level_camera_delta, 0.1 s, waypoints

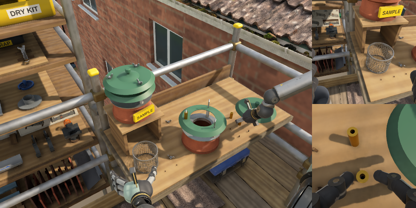R 463 997 1054, -19 79 58, 93 -5 38, 26, tips 0 -23 145, 23 101 131, 0 21 146, -23 103 129. L -105 748 521, -23 40 89, 97 0 25, 126, tips 0 76 145, 23 -74 147, 0 -74 147, -23 -74 147. Base. Camera 1052, -2 63 77, 100 4 0

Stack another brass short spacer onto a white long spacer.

R501505501500500500498t500503500i500502499m500497500r500499501 L500501500500500500500 B501500500
